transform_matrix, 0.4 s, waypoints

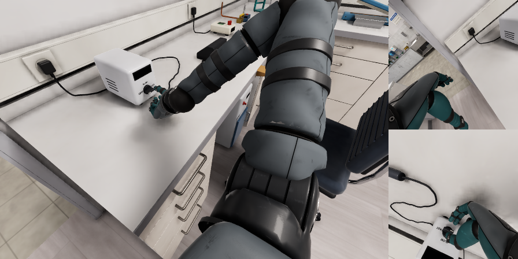R 455 -408 64, 92 -40 0, 0 0 -100, 25, tips 15 27 124, 24 67 125, 6 67 125, -10 40 66, -22 39 60. L 457 -22 201, 0 0 -100, -100 0 0, 96, tips 15 12 123, 21 -106 124, 4 -106 125, -13 -107 122, -28 -104 102. Camera 96 -70 397, 36 -58 -73, -85 -53 0
right matrix: -0.396 -0.004 0.918 0.455 -0.918 0.000 -0.396 -0.408 0.002 -1.000 -0.003 0.064; gripper: 0.025; thumb: 0.015 0.027 0.124; index: 0.024 0.067 0.125; middle: 0.006 0.067 0.125; ring: -0.010 0.040 0.066; little: -0.022 0.039 0.060
left matrix: 0.001 -1.000 -0.001 0.457 -1.000 -0.001 0.002 -0.022 -0.002 0.001 -1.000 0.201; gripper: 0.096; thumb: 0.015 0.012 0.123; index: 0.021 -0.106 0.124; middle: 0.004 -0.106 0.125; ring: -0.013 -0.107 0.122; little: -0.028 -0.104 0.102

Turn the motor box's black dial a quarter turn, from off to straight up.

right matrix: -0.395 -0.004 0.919 0.483 -0.919 -0.001 -0.395 -0.409 0.002 -1.000 -0.004 0.059; gripper: 0.017; thumb: 0.015 0.032 0.124; index: 0.024 0.064 0.125; middle: 0.006 0.065 0.125; ring: -0.009 0.040 0.065; little: -0.021 0.040 0.059
left matrix: 0.001 -1.000 0.000 0.457 -1.000 -0.001 0.001 -0.022 -0.001 0.000 -1.000 0.200
